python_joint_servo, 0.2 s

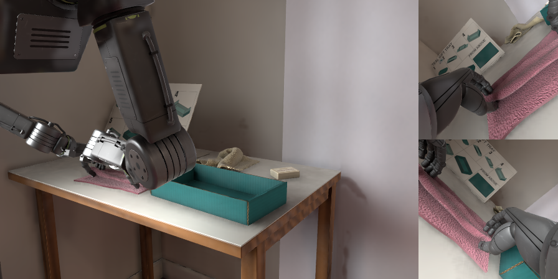R joints 11 14 -70 97 -42 -66 77, 401 46 764, 37 5 -93, 92 11 37, 22, tips 12 21 105, 18 56 105, 3 56 105, -11 56 103, -23 58 91. L joints 16 59 -73 111 -38 -50 104, 413 233 764, 37 -2 -93, -93 5 -37, 23, tips 12 -21 105, 18 -56 105, 3 -57 105, -11 -57 102, -23 -58 92. Torso joints 768. Base. Camera -332 -656 1082, 82 53 -20, 54 -84 -1
right.servo_j([0.194, 0.236, -1.227, 1.688, -0.730, -1.144, 1.348])
right.gripper.move(0.022)
right.move_thumb(0.012, 0.021, 0.105)
right.move_index(0.018, 0.056, 0.105)
right.move_middle(0.003, 0.056, 0.105)
right.move_ring(-0.011, 0.056, 0.103)
right.move_little(-0.023, 0.058, 0.091)
left.servo_j([0.276, 1.027, -1.282, 1.937, -0.660, -0.879, 1.813])
left.gripper.move(0.023)
left.move_thumb(0.012, -0.021, 0.105)
left.move_index(0.018, -0.056, 0.105)
left.move_middle(0.003, -0.057, 0.105)
left.move_ring(-0.011, -0.057, 0.102)
left.move_little(-0.023, -0.058, 0.092)
torso.move(0.768)
base.move(0.000, 0.000, 0.000)

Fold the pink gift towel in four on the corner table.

right.servo_j([0.205, 0.232, -1.212, 1.699, -0.662, -1.159, 1.301])
right.gripper.move(0.029)
right.move_thumb(0.013, 0.018, 0.105)
right.move_index(0.018, 0.061, 0.105)
right.move_middle(0.003, 0.061, 0.105)
right.move_ring(-0.011, 0.062, 0.103)
right.move_little(-0.023, 0.063, 0.091)
left.servo_j([0.301, 1.034, -1.287, 1.950, -0.578, -0.873, 1.763])
left.gripper.move(0.029)
left.move_thumb(0.012, -0.017, 0.105)
left.move_index(0.018, -0.061, 0.105)
left.move_middle(0.003, -0.061, 0.105)
left.move_ring(-0.011, -0.061, 0.102)
left.move_little(-0.023, -0.063, 0.092)
